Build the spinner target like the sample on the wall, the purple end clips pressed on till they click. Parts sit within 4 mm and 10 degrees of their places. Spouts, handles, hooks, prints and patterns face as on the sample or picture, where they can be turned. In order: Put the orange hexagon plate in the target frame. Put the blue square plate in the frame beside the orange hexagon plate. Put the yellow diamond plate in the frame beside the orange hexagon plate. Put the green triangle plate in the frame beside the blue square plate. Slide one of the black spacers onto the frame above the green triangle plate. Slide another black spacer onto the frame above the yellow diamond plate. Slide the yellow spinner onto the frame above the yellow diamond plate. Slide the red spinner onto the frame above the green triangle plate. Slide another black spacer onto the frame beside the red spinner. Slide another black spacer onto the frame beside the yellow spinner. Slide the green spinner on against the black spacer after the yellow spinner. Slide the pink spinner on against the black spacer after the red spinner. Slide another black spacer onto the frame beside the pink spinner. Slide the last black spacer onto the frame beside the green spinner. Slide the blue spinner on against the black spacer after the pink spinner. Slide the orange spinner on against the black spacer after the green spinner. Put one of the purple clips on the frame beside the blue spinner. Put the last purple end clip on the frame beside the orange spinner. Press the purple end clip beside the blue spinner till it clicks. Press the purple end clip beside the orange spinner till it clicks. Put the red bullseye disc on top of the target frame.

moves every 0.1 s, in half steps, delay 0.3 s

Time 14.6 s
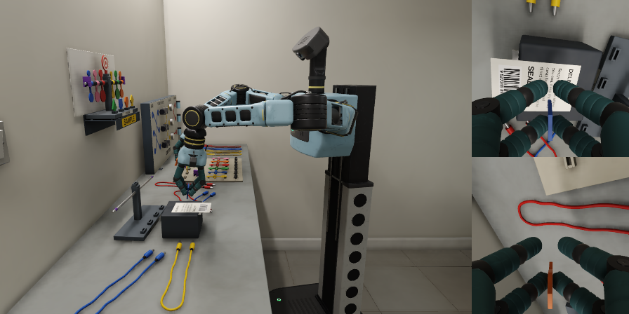C514 R436591593454588485587540471013t519485631i519514631m481507630r481493630e501525659 L462585480483599504402484486004t519510631i519490631m481493630r481507630e547526453

B512559524
B512559524
B511556524
B510550522
B508542518
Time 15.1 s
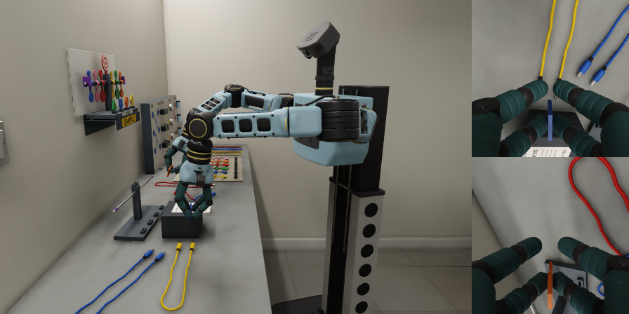C514 R435591548456588482589541478013t519485631i519514631m481507630r481493630e494525621 L471586438483598504404484478004t519510631i519490631m481493630r481507630e558526419

B507533514
B504521509
hold
hold
hold
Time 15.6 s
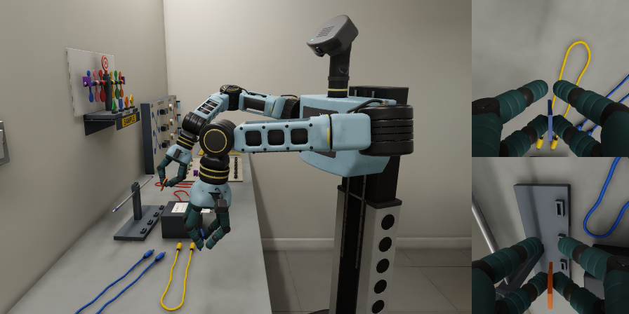C514 R438590513457588479590541485013t519485631i519514631m481507630r481493630e492525594 L482586405483598503406484471004t519510631i519490631m481493630r481507630e568526396

hold
hold
hold
hold
hold
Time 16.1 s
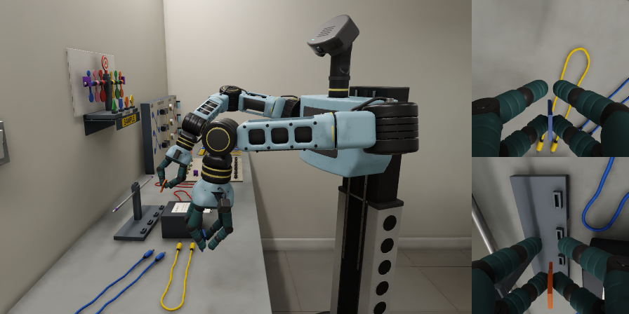C514 R438591513457588479590541485013t519485631i519514631m481507630r481493630e492525593 L482585406483598502406484471004t519510631i519490631m481493630r481507630e568526397

hold
R500512502
R498530500500500498500
R492554502
R486568501498500498500
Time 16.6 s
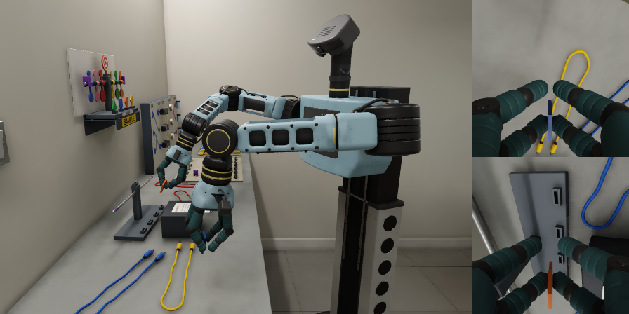C514 R438591513457588479590541485013t519485631i519514631m481507630r481493630e492525593 L482586405483598503406484471004t519510631i519490631m481493630r481507630e568526396

R482568500498500498500
R481556498
R485538497
R489522498
R496510499
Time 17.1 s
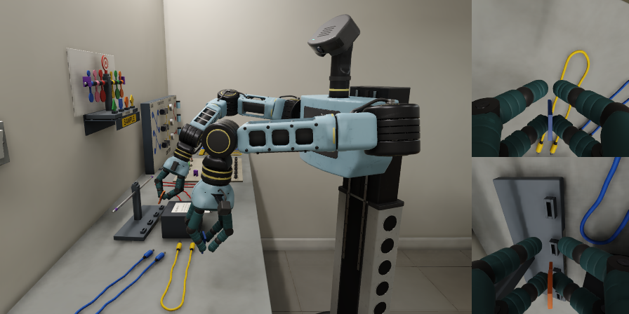C514 R435603512458588478591539485013t519485631i519514631m481507630r481493630e490531590 L482586405483598503406484471004t519510631i519490631m481493630r481507630e568526396

hold
hold
hold
hold
hold
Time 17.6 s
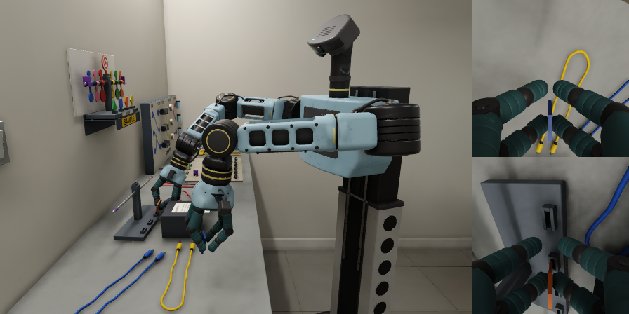C514 R433608512458588478591539485013t519485631i519514631m481507630r481493630e489533589 L482586405483598503406484471004t519510631i519490631m481493630r481507630e568526396

R502500502
hold
R502502502
hold
R504502501
hold
R505500503500500498500
R499500504499498486500
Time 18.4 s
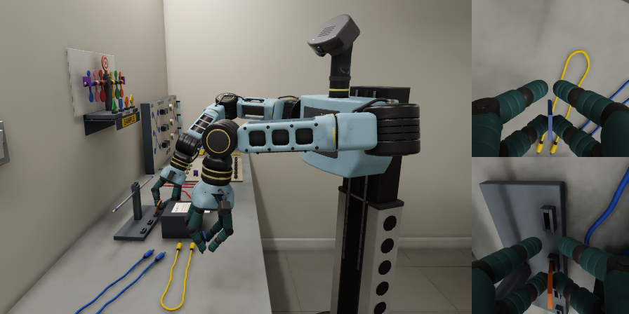C514 R433608512458588478591539485013t519485631i519514631m481507630r481493630e489533589 L482586405483598503406484471004t519510631i519490631m481493630r481507630e568526396

R493500506498496474500
R489500504501494465500
R488498501505494464500
R489498498513494465500
R490496494518494470500
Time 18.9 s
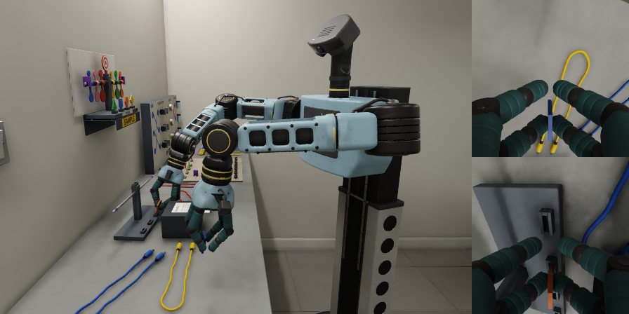C514 R433609513470593477595527486013t519485631i519514631m481507630r481493630e488534587 L482586405483598503406484471004t519510631i519490631m481493630r481507630e568526396

R496496493522496477500
R498498492521498485500
R501498494517500492500
R502500498511502496500
hold
